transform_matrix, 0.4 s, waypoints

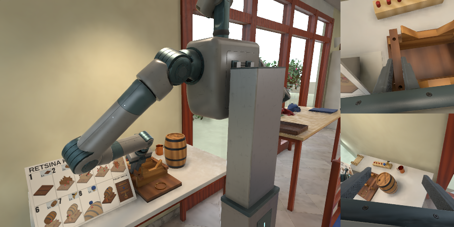R 410 -434 589, 60 54 -59, 36 -84 -40, 128. L 451 226 94, 53 0 -85, 0 -100 0, 21. Base. Camera -463 671 636, 77 -60 -21, -62 -78 -3
right matrix: 0.714 0.364 0.598 0.410 -0.026 -0.840 0.541 -0.434 0.700 -0.402 -0.591 0.589; gripper: 0.128
left matrix: 0.849 -0.003 0.528 0.451 -0.001 -1.000 -0.004 0.226 0.528 0.003 -0.849 0.094; gripper: 0.021
base: 0.000 0.000 0.000

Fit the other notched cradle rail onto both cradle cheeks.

right matrix: 0.714 0.364 0.599 0.410 -0.025 -0.841 0.541 -0.434 0.700 -0.401 -0.591 0.589
left matrix: 0.858 0.006 0.514 0.450 0.006 -1.000 0.001 0.227 0.514 0.002 -0.858 0.091; gripper: 0.000
